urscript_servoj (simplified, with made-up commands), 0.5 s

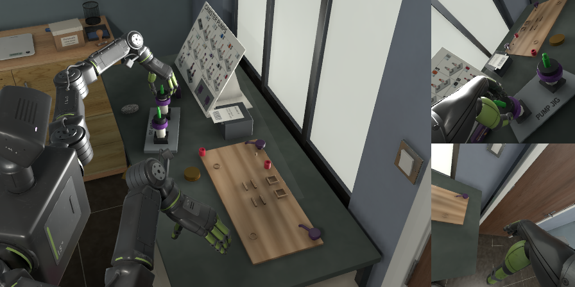R joints 107 19 -76 111 -106 103 -93, 426 -1 281, 0 0 -100, 100 0 0, 96, tips 15 -12 123, 21 106 124, 4 106 125, -13 107 122, -28 104 102. L joints 96 115 -88 54 116 -78 -65, 149 764 126, -1 -1 -100, -100 3 1, 35, tips 16 -21 124, 22 -71 125, 4 -71 125, -12 -66 122, -27 -68 110. Torso joints 417. Base. Camera 565 -705 1183, -11 75 -65, 99 15 0
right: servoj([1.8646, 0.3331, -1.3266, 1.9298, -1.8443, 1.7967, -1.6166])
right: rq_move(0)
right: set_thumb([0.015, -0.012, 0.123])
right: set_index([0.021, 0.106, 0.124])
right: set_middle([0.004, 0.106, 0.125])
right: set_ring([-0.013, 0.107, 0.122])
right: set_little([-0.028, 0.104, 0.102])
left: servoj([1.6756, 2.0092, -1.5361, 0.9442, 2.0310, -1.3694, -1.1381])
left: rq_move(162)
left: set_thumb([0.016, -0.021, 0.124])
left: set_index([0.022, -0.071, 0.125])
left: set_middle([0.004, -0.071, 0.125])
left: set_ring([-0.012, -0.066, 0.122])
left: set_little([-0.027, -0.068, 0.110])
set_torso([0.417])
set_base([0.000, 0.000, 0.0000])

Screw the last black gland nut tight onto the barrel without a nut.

right: servoj([1.8643, 0.3347, -1.3264, 1.9303, -1.8439, 1.7965, -1.6176])
left: servoj([1.6871, 1.8576, -1.5305, 0.6606, 2.0627, -1.6012, -1.4894])
left: rq_move(142)
left: set_thumb([0.016, -0.016, 0.124])
left: set_index([0.021, -0.076, 0.125])
left: set_middle([0.004, -0.076, 0.125])
left: set_ring([-0.012, -0.071, 0.122])
left: set_little([-0.027, -0.073, 0.110])
set_base([0.000, 0.000, 0.0002])
